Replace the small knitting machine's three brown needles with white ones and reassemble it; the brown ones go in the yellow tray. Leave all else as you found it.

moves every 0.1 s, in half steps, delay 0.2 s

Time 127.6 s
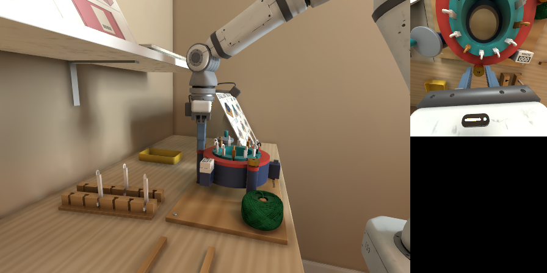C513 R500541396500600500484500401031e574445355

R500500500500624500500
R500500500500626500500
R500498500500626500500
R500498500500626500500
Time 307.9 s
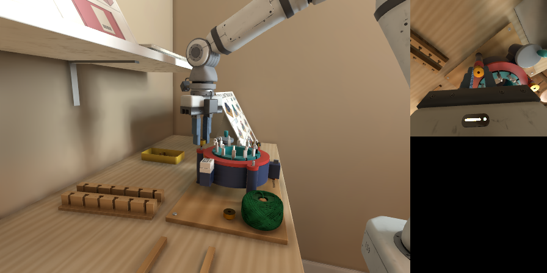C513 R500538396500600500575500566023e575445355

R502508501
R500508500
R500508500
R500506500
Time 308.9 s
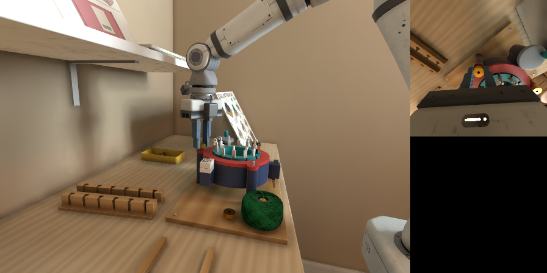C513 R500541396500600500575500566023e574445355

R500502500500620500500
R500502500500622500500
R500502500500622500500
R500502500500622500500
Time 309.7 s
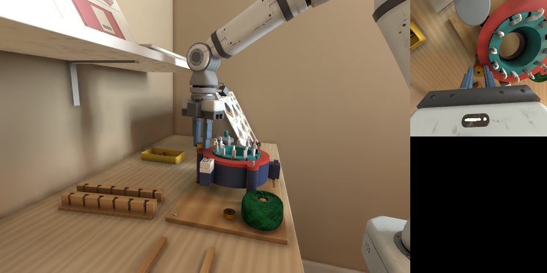C513 R500541396500600500571500430023e575445355

R500502500500622500500
R500502500500622500500
R500502500500622500500
R500502500498622499500
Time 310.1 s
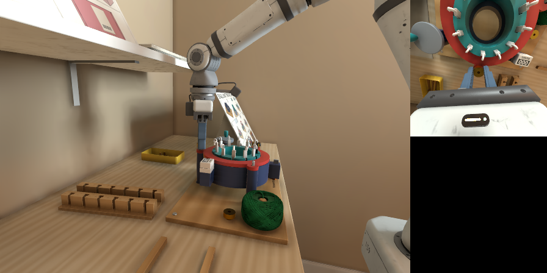C513 R500541396499600500492500400023e575445355

R500502500498622499500
R500502500500620500500
R500502500500620500500
R500502500498622499500
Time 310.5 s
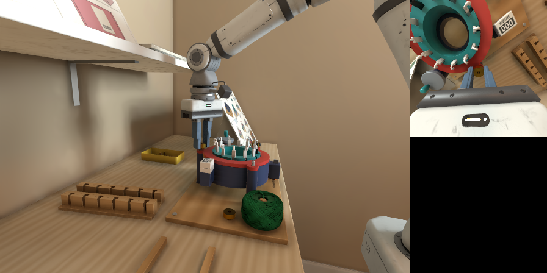C513 R500541396499600500419500442023e575445355

R500502500498622499500
R500502500500622500500
R500502500500622500500
R500502500500622500500
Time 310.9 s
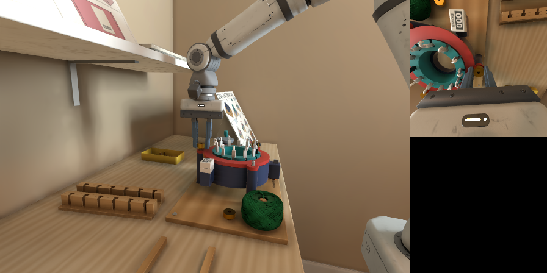C513 R500541396499600500403499524023e575445355

R500502500500620500500
R500502500498620499500
R500502500498622499500
R500504500500614500510
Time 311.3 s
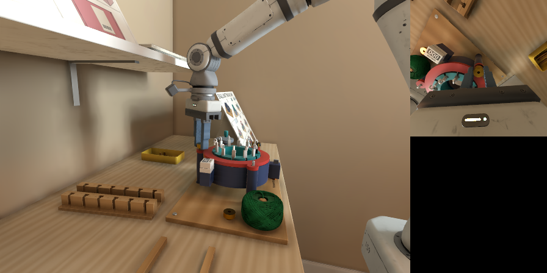C513 R500541396499600500455499589023e575445355

R500504500500570500508
R500502500498516499500
R500498500498452499500
R500498500500402500500
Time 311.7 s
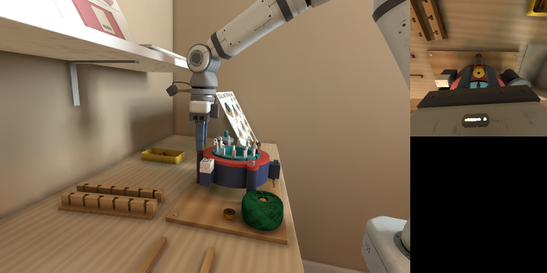C513 R500542396499600500516500599033e574445355

R500500500500378500500
R501500498500374500500
R502500501499374502500
R500498500499374502500
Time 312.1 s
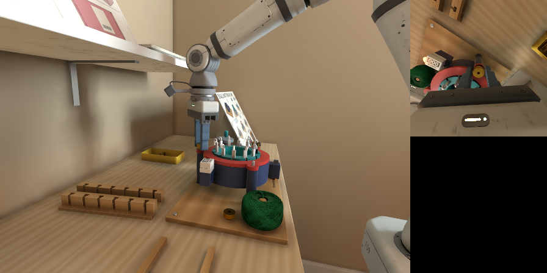C513 R500542396500600500451500587031e574445356

R500500500500376500500
R501500498500376500500
R503500499500374500500
R502498501500374500500
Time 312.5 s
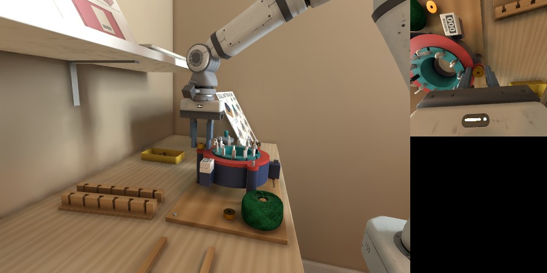C513 R500542396500600500401500516031e574445355

R500500500500374500500
R500500500500374500500
R500500500500374500500
R500500500500374500500
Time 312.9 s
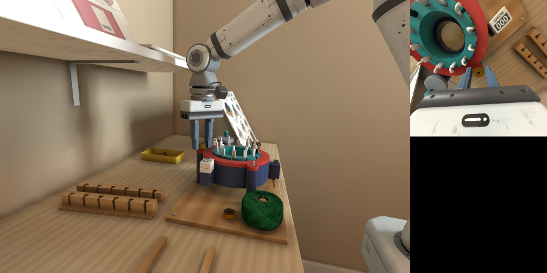C513 R500542396500600500426500433031e574445355

R500500500500374500500
R500500500500376500500
R500498500500376500500
R500500500500374500500
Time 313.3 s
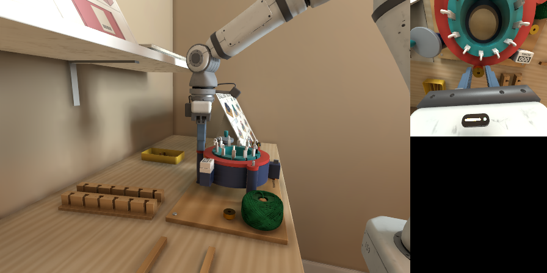C513 R500542396500600500506500400031e574445355

R500500500500374500500
R500500500500374500500
R499498502500374500500
R500500500500374500500
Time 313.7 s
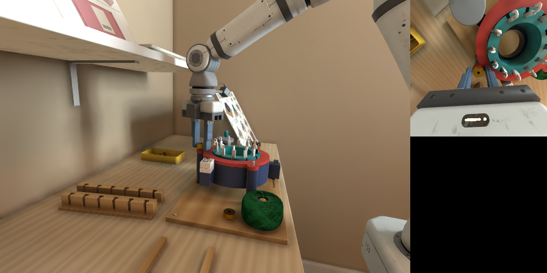C513 R500542396500600500582500442031e574445355

R502500501499376502500
R500500500499384502500
R500498500500424500500
hold
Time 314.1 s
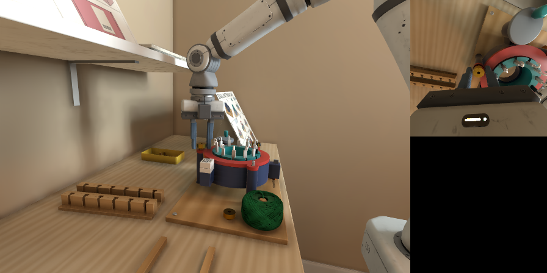C513 R500542396499600500596501527031e574445355

R500500500500494500500
hold
hold
R500500500500504500469
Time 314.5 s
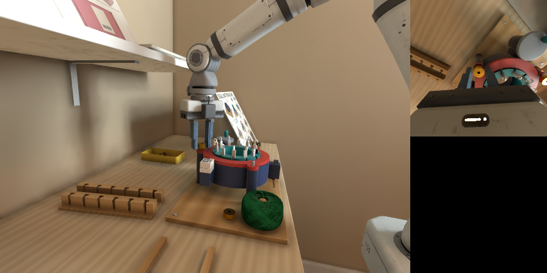C513 R500542396499600500587500549031e574445355

R500500500500514500500
R500500500500554500500
R500498500500598500500
R500498500500620500500
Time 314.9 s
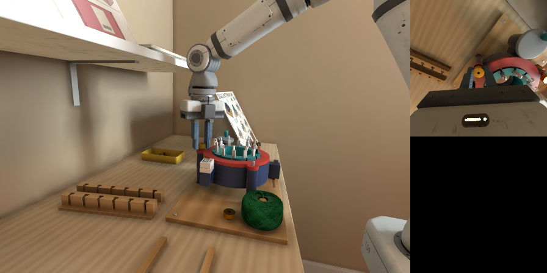C513 R500542396499600500591500542025e574445355

R500498500500624500500
R500498500500626500500
R500498500500626500500
R500498500500626500500
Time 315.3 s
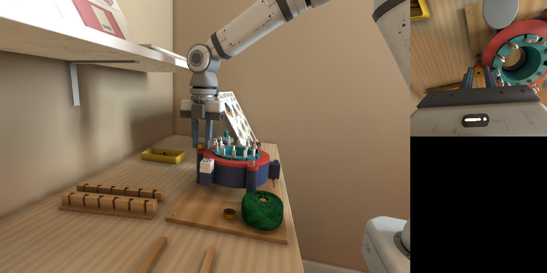C513 R500542396499600500592501460025e574445355

R500498500500626500500
R500498500500626500500
R500498500498626499500
R500498500498626499500
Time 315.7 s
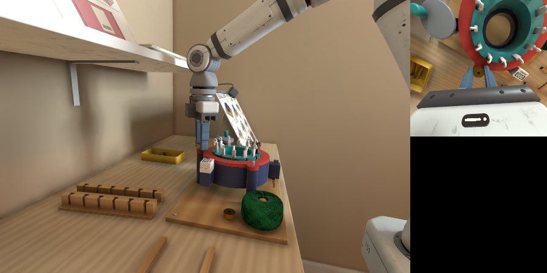C513 R500542396500600500526501403025e575445355

R500498500500626500500
R500498500500626500500
R499498502500626500500
R499496502500626500500
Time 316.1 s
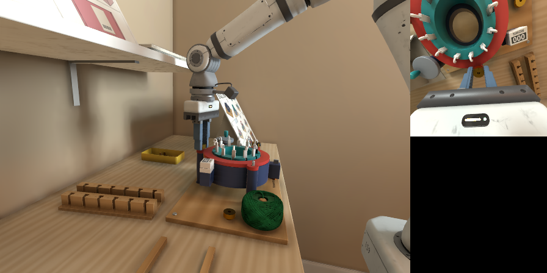C513 R500542396500600500441500420025e574445355

R499496502500626500500
R499496502500626500500
R499496502500626500500
R499496502500626500500
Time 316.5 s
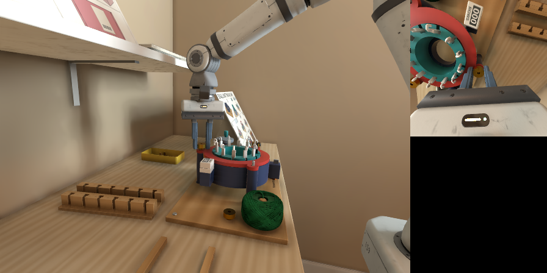C513 R500542396500600500400500496025e574445356

R499496502500626500500
R500496500500626500500
R500496500500626500500
R502496501500626500500
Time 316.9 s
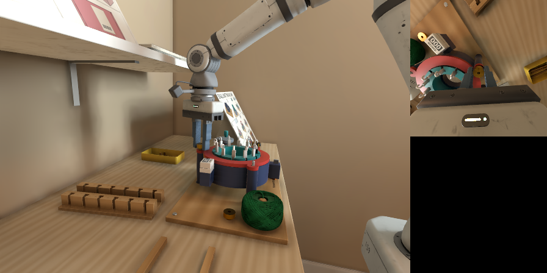C513 R500542396499600500435500576025e574445355

R502496501500616500510
R500496500498572499507
R500496500498518499500
R502498501500452500500
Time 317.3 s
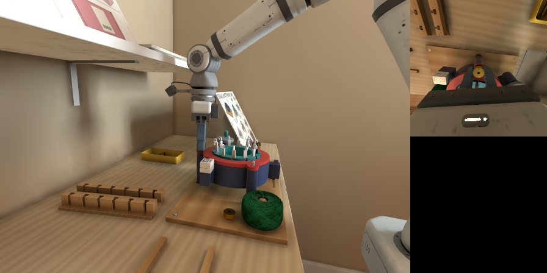C513 R500542396499600500513500599025e575445355

R500500500500402500500
R501500498500378500500
R500500500500376500500
R500500500500374500500
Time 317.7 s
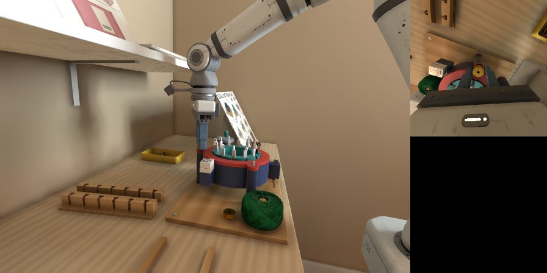C513 R500541396499600500472500596032e575445356

R500500500500374500500
R500500500500374500500
R502498501499374502500
R502498501499374502500
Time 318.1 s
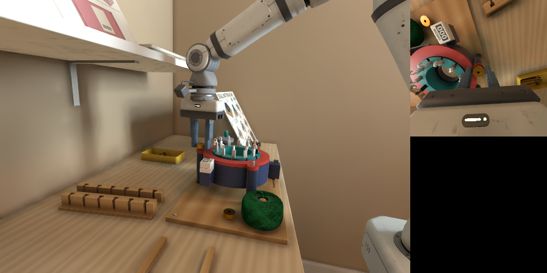C513 R500541396500600500408500538032e574445356

R500500500500376500500
R499500497500376500500
R501500498500374500500
R502500501500374500500
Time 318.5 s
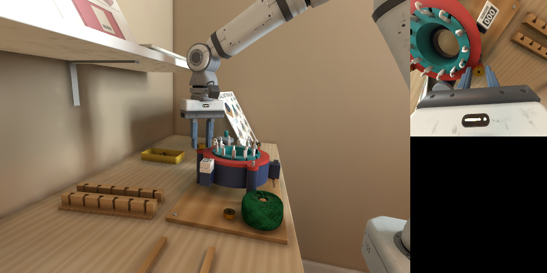C513 R500541396500600500412500452032e574445356

R500500500500374500500
R500500500500374500500
R500498500500374500500
R500498500500374500500
